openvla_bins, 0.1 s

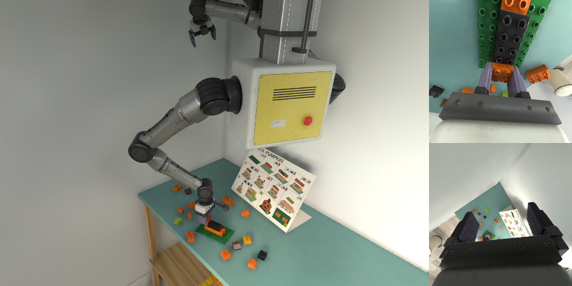R -54 -504 1336, 10 53 84, 92 -37 13, 94. L -44 358 1295, -2 90 44, -52 37 -77, 31. Base. Camera 947, 2 -90 -44

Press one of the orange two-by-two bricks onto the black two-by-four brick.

128 128 128 128 128 128 255 128 130 129 128 128 128 1 128 128 128
